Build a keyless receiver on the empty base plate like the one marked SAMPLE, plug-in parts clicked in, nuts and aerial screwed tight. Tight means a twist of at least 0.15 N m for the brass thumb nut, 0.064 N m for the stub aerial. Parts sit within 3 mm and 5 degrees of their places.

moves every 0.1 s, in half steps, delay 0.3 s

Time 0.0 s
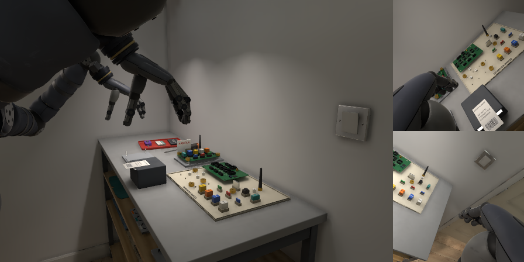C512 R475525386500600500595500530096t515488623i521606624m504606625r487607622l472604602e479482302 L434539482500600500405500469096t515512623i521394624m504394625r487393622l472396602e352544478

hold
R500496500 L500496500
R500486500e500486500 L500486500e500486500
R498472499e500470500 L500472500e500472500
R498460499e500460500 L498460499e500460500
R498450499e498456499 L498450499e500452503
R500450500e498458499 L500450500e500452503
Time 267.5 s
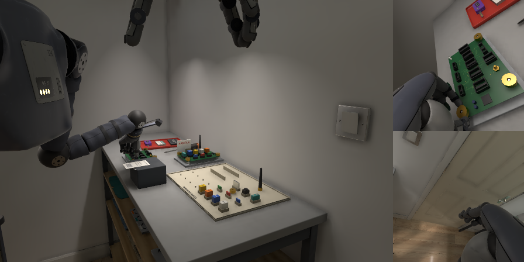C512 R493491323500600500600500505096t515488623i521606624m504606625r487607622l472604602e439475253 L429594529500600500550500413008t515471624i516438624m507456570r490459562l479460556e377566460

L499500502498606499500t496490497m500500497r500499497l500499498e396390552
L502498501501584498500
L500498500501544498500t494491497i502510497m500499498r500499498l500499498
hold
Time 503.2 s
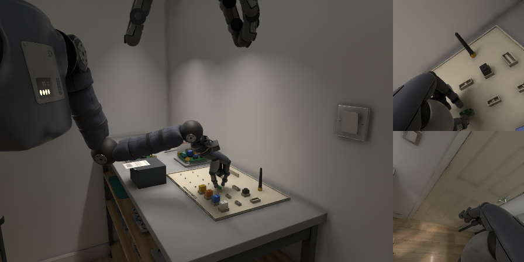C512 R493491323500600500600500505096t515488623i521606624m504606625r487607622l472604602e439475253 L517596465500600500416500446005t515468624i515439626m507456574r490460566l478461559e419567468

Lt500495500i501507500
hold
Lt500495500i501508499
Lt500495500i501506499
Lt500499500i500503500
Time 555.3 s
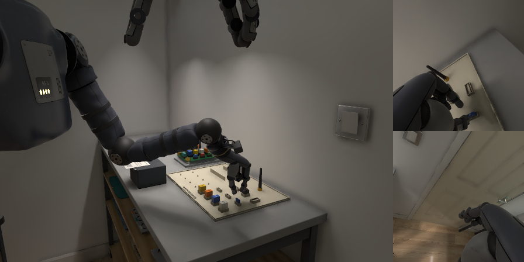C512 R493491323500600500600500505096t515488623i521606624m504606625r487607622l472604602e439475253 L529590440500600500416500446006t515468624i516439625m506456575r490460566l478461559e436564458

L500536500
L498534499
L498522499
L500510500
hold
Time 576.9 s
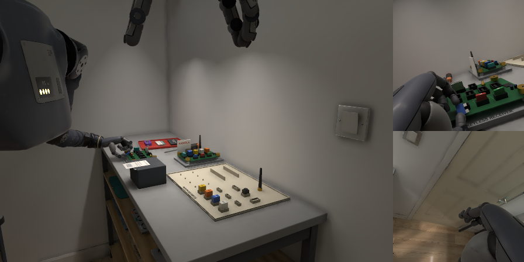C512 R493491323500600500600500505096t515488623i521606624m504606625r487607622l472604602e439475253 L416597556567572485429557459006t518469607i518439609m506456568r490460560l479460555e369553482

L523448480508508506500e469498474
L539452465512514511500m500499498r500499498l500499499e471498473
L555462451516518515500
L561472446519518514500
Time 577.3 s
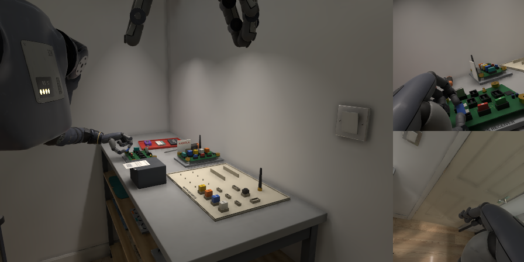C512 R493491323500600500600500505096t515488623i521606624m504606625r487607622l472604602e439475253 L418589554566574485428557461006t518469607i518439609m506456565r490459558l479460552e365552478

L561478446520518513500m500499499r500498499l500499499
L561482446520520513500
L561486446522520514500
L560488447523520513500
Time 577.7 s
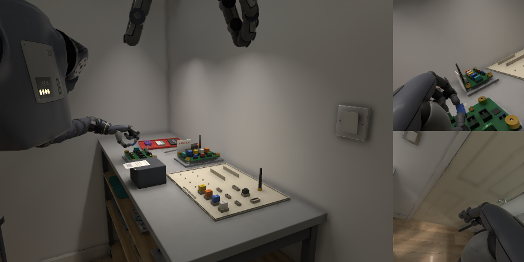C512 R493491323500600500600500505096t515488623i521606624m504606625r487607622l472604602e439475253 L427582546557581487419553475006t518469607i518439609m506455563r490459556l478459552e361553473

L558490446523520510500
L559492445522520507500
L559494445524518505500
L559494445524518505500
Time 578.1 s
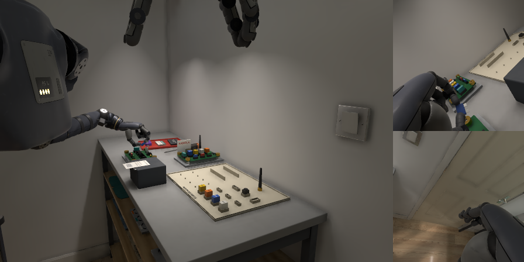C512 R493491323500600500600500505096t515488623i521606624m504606625r487607622l472604602e439475253 L442579533545589495411545500007t518469607i518439609m506455563r490457556l478458551e360554470

L558496446524520505500
L558498446525520504500
L557498445526520502500
L557500445526520502500
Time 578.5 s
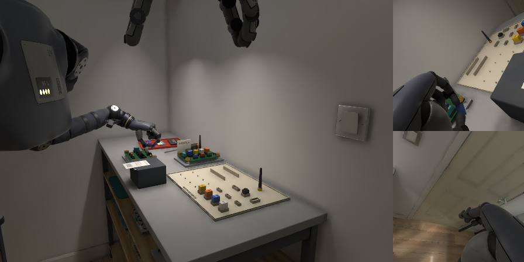C512 R493491323500600500600500505096t515488623i521606624m504606625r487607622l472604602e439475253 L455578521540592505410538520007t518469607i518439609m506455563r490457556l478458551e362555470

L558502443524518501500
L557502445524518498500
L557502445525520497500
L557504445525520497500
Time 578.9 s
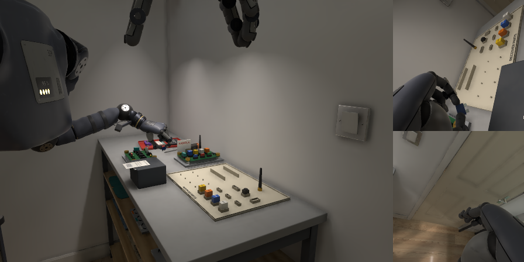C512 R493491323500600500600500505096t515488623i521606624m504606625r487607622l472604602e439475253 L468578509539590517414530541007t518469607i518439609m506455563r490457556l478458551e366557471

L557508445524520495500
L555508447525520494500
L555510447523518493500
L557512445523518490500
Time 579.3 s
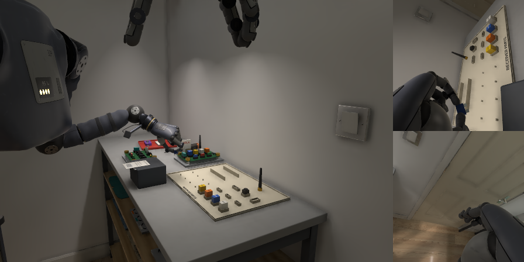C512 R493491323500600500600500505096t515488623i521606624m504606625r487607622l472604602e439475253 L480578499543586527420522556007t518469607i518439609m506455563r490457556l478458551e370559472

L555514447523520490500
L554516445523520490500e536516489
L554518445521520488500e536516485
L555522447522520487500
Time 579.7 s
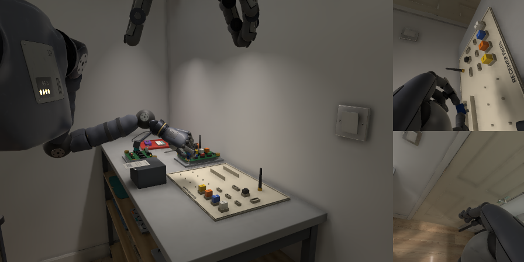C512 R493491323500600500600500505096t515488623i521606624m504606625r487607622l472604602e439475253 L495581486554576536432514572007t518469607i518439609m506455563r490457556l478458551e380563472

L554526448521520486500
L554534448519520484500
L552542451518518483500
L535546467512512487500
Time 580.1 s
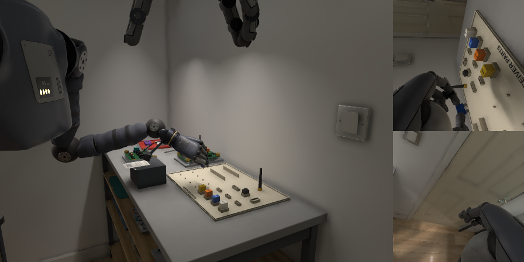C512 R493491323500600500600500505096t515488623i521606624m504606625r487607622l472604602e439475253 L508585474566564540444505583007t518469607i518439609m506455563r490457556l478458551e388566470

L519544482508508493500
L506526492e506500502
L501508498
hold
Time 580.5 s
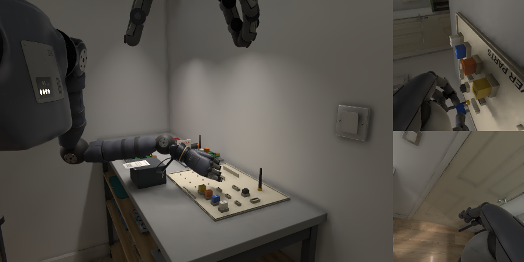C512 R493491323500600500600500505096t515488623i521606624m504606625r487607622l472604602e439475253 L518594466576552539454500589007t518469607i518439609m506455563r490457556l478458551e393566470

hold
L498506499
L498512499
L498514499498500499500
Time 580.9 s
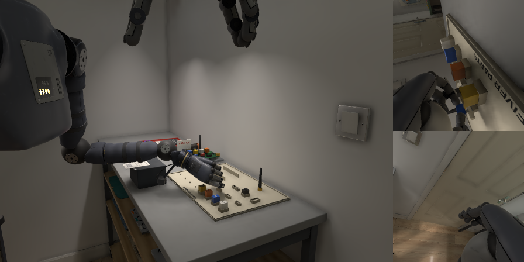C512 R493491323500600500600500505096t515488623i521606624m504606625r487607622l472604602e439475253 L518596465577552538455500589007t518469607i518439609m506455563r490457556l478458551e393567470

L498510499
L500506500
L500506500t500494497i501507496
Lt500498499i500503499
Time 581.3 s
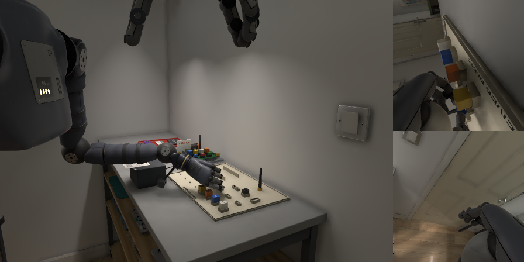C512 R493491323500600500600500505096t515488623i521606624m504606625r487607622l472604602e439475253 L518598465577551538455500589007t518469607i518439609m506455563r490457556l478458551e393566470

Lt500501500i500499500
Lt500503500i500498500
Lt500504501i500496500
Lt500506500i499492500m500501504r500501502l500501501
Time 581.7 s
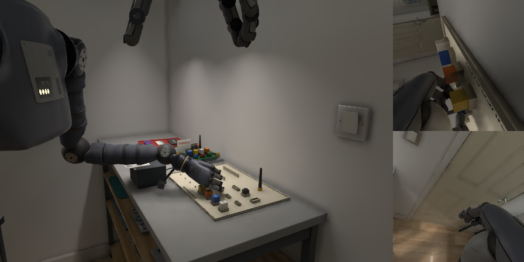C512 R493491323500600500600500505096t515488623i521606624m504606625r487607622l472604602e439475253 L518599465577552538455501589007t518469607i518439609m506455563r490457556l478458551e393566471

Lt499504499i499494499m500501506r500502506l501502505
Lm500500506r500501504l500501504
Lm500500506r500503504l501502504
Lt500499500m500501505r500502504l501502503
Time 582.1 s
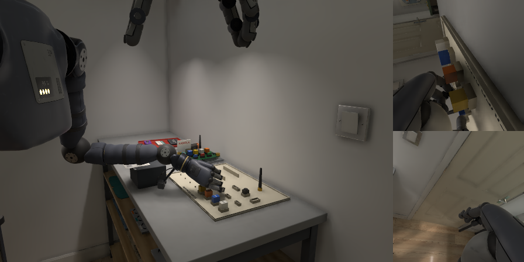C512 R493491323500600500600500505096t515488623i521606624m504606625r487607622l472604602e439475253 L518599465577551538455500589016t518475607i517432608m506456566r490458558l478459552e393566471

Lm500501504l501501503
hold
Lm500500501r500500502l500500501
L500496500m500500501l500500501
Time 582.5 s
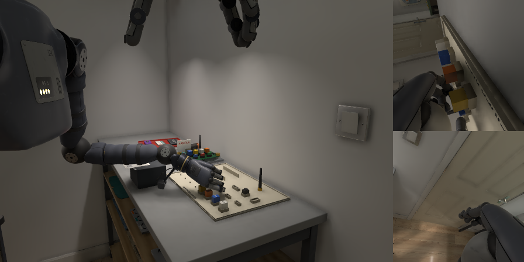C512 R493491323500600500600500505096t515488623i521606624m504606625r487607622l472604602e439475253 L518599465577551538455500589016t517475606i517431608m506456573r490461564l479462558e393566471

L500482500r500499501l500500501
L500468500499500502500r500499501
L500462497498492506500
L501464498494482511500
L502474497491474516500
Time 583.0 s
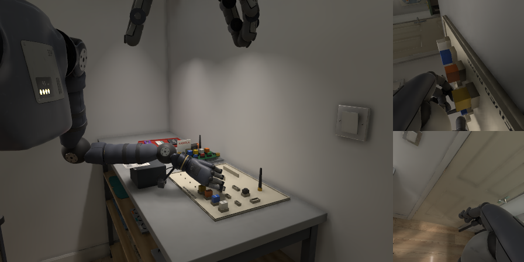C512 R493491323500600500600500505096t515488623i521606624m504606625r487607622l472604602e439475253 L518596465577552538455501590015t517474606i517431608m506456574r490460565l479461559e393566470

L502482497490470517500e525518437
L502486497488470516500e527510455
L503488500489470514500e528508463
L503490500488470513500e530506467
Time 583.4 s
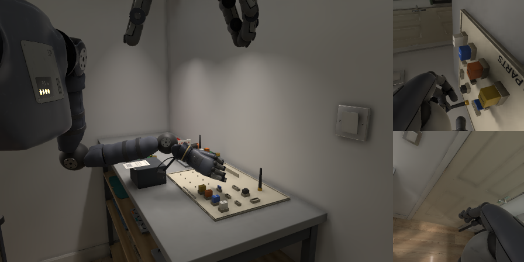C512 R493491323500600500600500505096t515488623i521606624m504606625r487607622l472604602e439475253 L518590464566560545443501582015t517474606i517431608m506456574r490460566l479461559e397571457

L501492498485470514500e531504473
L502492497485470514500e532502481
L504492498486470512500e532500487
L503494500484472511500e532498491
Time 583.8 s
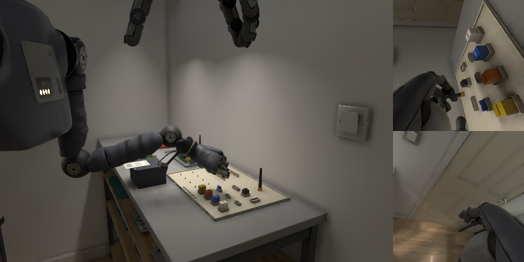C512 R493491323500600500600500505096t515488623i521606624m504606625r487607622l472604602e439475253 L518588464549570552427501569015t517474606i517431608m506456574r490460566l479461559e402572451

L502494501483472510500e530498493
L502494501483470510500e530498497
L503496500483470510500e529498502
L503496500482470507500e528496503
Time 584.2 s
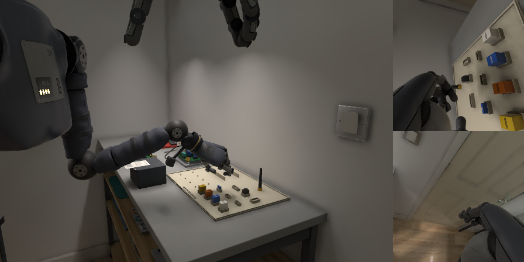C512 R493491323500600500600500505096t515488623i521606624m504606625r487607622l472604602e439475253 L518587464529581551412501548015t517474606i517431608m506456574r490460566l479461559e410572448

L503496502481470506500e525496504
L500496503481472506500e522496507
L500496503482472504500e521496508
L500498503482470504500e518496509
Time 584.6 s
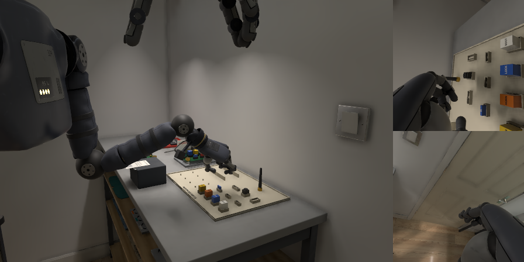C512 R493491323500600500600500505096t515488623i521606624m504606625r487607622l472604602e439475253 L517586464514588545404500529015t517474606i517431608m506456574r490460566l479461559e415571448

L500498503480470503500e517496510
L500498503480470500500e512496511
L500498503481470498500e509496512
L500498503481472498500e509496512
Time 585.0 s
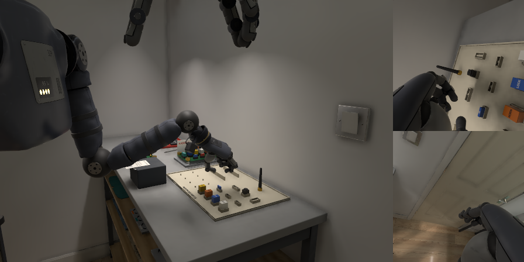C512 R493491323500600500600500505096t515488623i521606624m504606625r487607622l472604602e439475253 L517586464501595532400500504015t517474606i517431608m506456574r490460566l479461559e420570450

L499498504481472498500e506498512
L499500504481470496500e502498511
L498502503481470496500e499500512
L496504502481470496500e496500509
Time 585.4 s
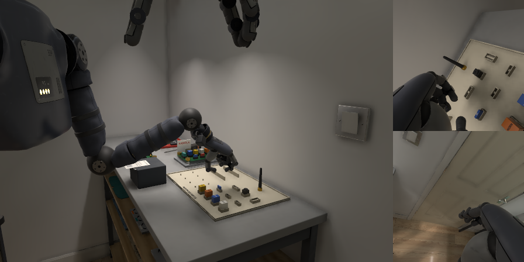C512 R493491323500600500600500505096t515488623i521606624m504606625r487607622l472604602e439475253 L517585464497598517402500482015t517474606i517431608m506456574r490460566l479461559e422570453

L498502503485474494500e493500510
L499502502491484496500
hold
hold
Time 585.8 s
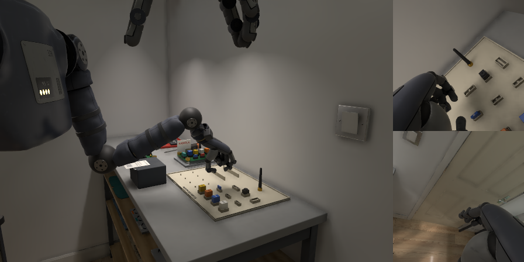C512 R493491323500600500600500505096t515488623i521606624m504606625r487607622l472604602e439475253 L517586464499600502408500460015t517474606i517431608m506456574r490460566l479461559e421569455

hold
Lt500501501i499499502
Lt501506509i498492511
Lt502520517i498478517
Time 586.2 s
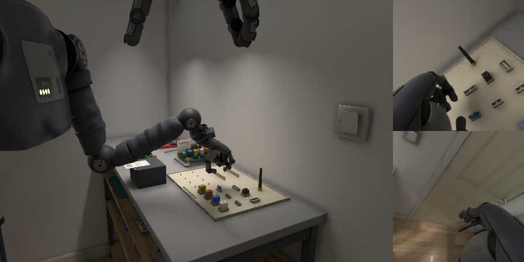C512 R493491323500600500600500505096t515488623i521606624m504606625r487607622l472604602e439475253 L517586464500600500410500456015t517474606i517431608m506456574r490460566l479461559e421570455

Lt501531515i499471513
Lt499529507i501477505
Lt497519500i501486499
hold
Lt498503499i500497499
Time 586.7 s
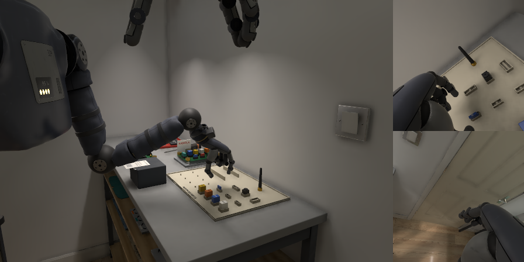C512 R493491323500600500600500505096t515488623i521606624m504606625r487607622l472604602e439475253 L517586464500600500410500456046t519493623i514409625m506456574r490460566l479461559e421570455

hold
Lt500490501i500509501
L500500500500498500500t500483502i500511502e500498513
Lt500484501i500513501e500496520
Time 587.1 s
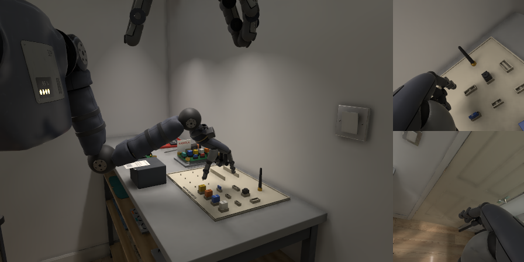C512 R493491323500600500600500505096t515488623i521606624m504606625r487607622l472604602e439475253 L517586464500600500410500456071t515512623i515395624m506456574r490460566l479461559e421570455

L500500500500498500500t500487500i500513500e500496520
L500500500500496500500t500488500i500511500e500496517
Lt500487500i500511500e500496517
L500500500500498500500t500488500i500512500
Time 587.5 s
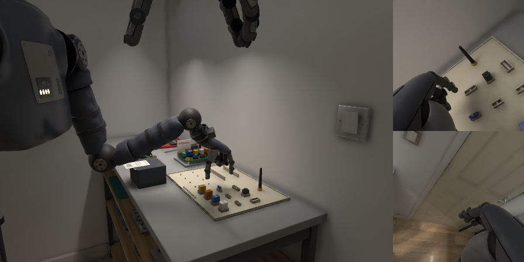C512 R493491323500600500600500505096t515488623i521606624m504606625r487607622l472604602e439475253 L517586464500600500411500455048t515495625i515408626m506456574r490460566l479461559e421569458

Lt500490500i500512500e501498508
L499502502500496500500t500492500i500512500
Lt500492500i500512500
L500500500500498500500t500491500i500506500
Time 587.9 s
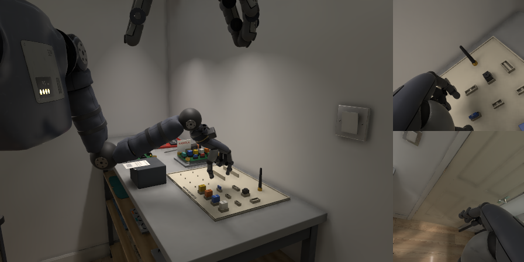C512 R493491323500600500600500505096t515488623i521606624m504606625r487607622l472604602e439475253 L517586464500600500412500453029t515482624i515421626m506456574r490460566l479461559e421568460

L500500500500498500500t500496500i500506500e502498507
L500500500500496500500t500496500e500496513
Lt500498499i500506499m500500499e501498508
L502500501500498500500t500492498i501509497m500500497r500500498l500499498
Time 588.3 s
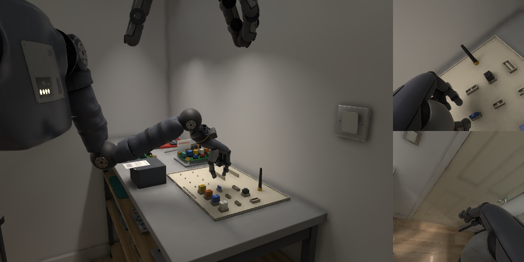C512 R493491323500600500600500505096t515488623i521606624m504606625r487607622l472604602e439475253 L517586465500600500413500451010t515471625i516435626m506456574r490460566l479461559e421568461

L500502500500498500500t500499500i500499500m499500500r499500500l500500501
Lm500500501r500500501
L500504500500498500500r500500501
L500504500
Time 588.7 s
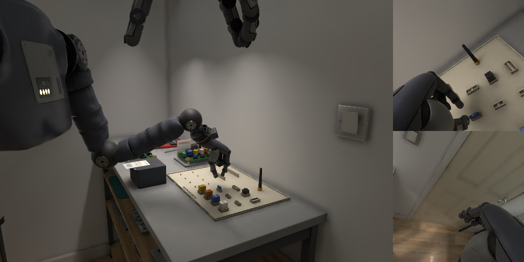C512 R493491323500600500600500505096t515488623i521606624m504606625r487607622l472604602e439475253 L517587465500600500414500449003t516467624i516442625m506456573r490460565l479461559e421568462

L500504500
L499504502
L499504502
L500502500500498500500
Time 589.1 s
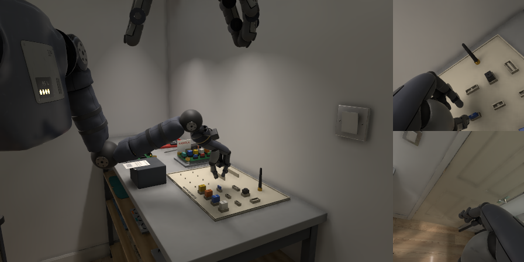C512 R493491323500600500600500505096t515488623i521606624m504606625r487607622l472604602e439475253 L517587465500600500414500448005t515468624i516438625m506456574r490460566l478461560e421568462

L500502500
L500504500
L500504500
L500504500
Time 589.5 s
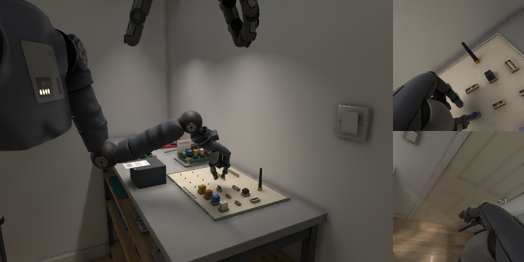C512 R493491323500600500600500505096t515488623i521606624m504606625r487607622l472604602e439475253 L517588465500600500415500448006t515468624i516438626m506456574r490460566l478461560e421568461

L500504500
L500504500500498500500
L500504500
hold
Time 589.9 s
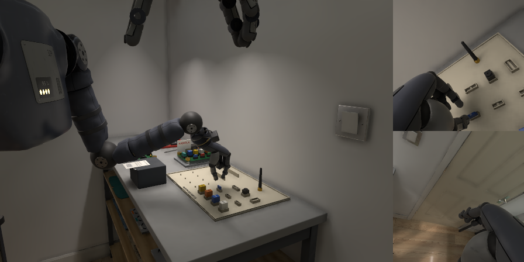C512 R493491323500600500600500505096t515488623i521606624m504606625r487607622l472604602e439475253 L517589465500600500415500448006t515468624i516438626m506456574r490460566l478461560e421568461

hold
L500504500
L500520500
L500536500
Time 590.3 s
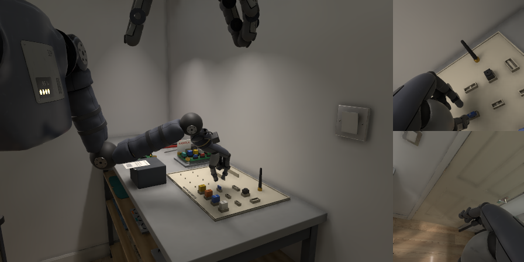C512 R493491323500600500600500505096t515488623i521606624m504606625r487607622l472604602e439475253 L517590465500600500415500447006t515468624i516438626m506456574r490460566l478461560e420568461

L498532499
L498522499
L500510500
L500504500
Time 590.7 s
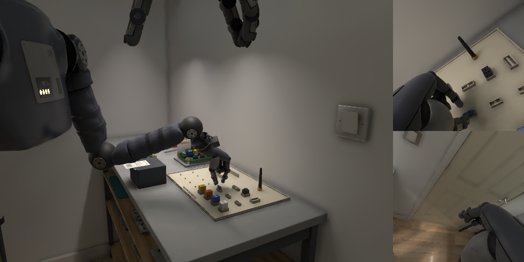C512 R493491323500600500600500505096t515488623i521606624m504606625r487607622l472604602e439475253 L517594465500600500415500447006t515468624i516438626m506456574r490460566l478461560e419569460

hold
Lt499495500i500505500
hold
Lt500495500i501506500
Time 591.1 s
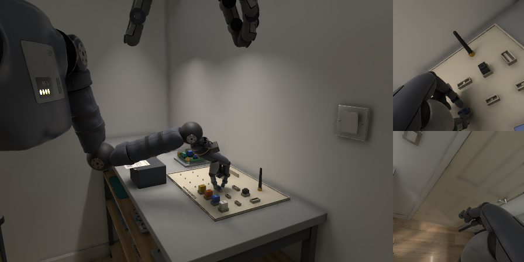C512 R493491323500600500600500505096t515488623i521606624m504606625r487607622l472604602e439475253 L517597465500600500415500447006t515468624i516438626m506456574r490460566l478461560e418569460

Lt500495500i501506500
Lt500496500i500506500
Lt500499500i500503500
Lt501495498i501506498m500500499r500500499l501499499
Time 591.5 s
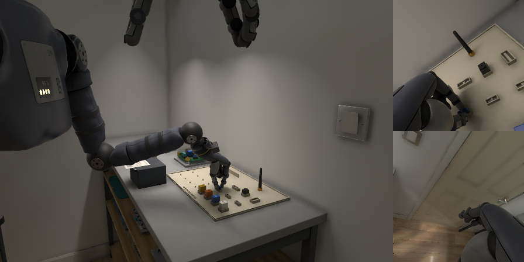C512 R493491323500600500600500505096t515488623i521606624m504606625r487607622l472604602e439475253 L517597465500600500415500447000t515463624i516444626m506456574r490460566l478461560e418569460

Lt502489496i502511495m500500497r500500497l501500497
Lt502486494i503513494l501500497
Lt501487495i502512495m500500497r500500497l501500497
Lt501487495i502513495m500500497r500500497l501500497
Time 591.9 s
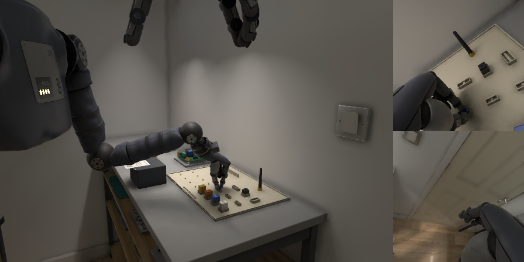C512 R493491323500600500600500505096t515488623i521606624m504606625r487607622l472604602e439475253 L517597465500600500415500447000t515462625i516446626m506456574r490460565l479461559e418569460

Lt501488496m500500497r500500497
Li502514495m500500497r500500497l500500498
hold
Lm500500497r500499497l500500498
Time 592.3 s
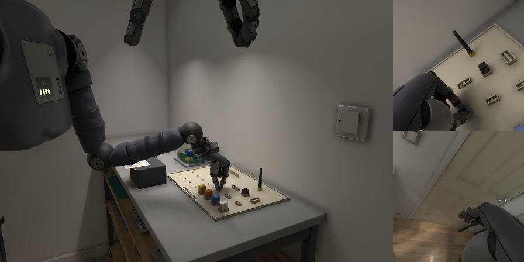C512 R493491323500600500600500505096t515488623i521606624m504606625r487607622l472604602e439475253 L517597465500600500415500447000t515460624i517446626m506456569r490460561l480461555e418569460

L499488502
L498468503t502487496m500500497l500499498
L482454517
L458448539m500499498r499499499
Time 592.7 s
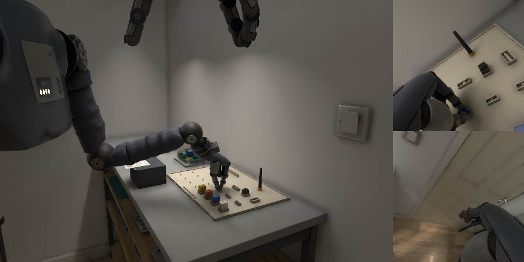C512 R493491323500600500600500505096t515488623i521606624m504606625r487607622l472604602e439475253 L517596465500600500415500447000t515461624i516446626m506456566r491459558l479461553e418569460

L437452557500500497500
L427460567m500499499r499499499l500499499
L423472572501500498500
L423480575
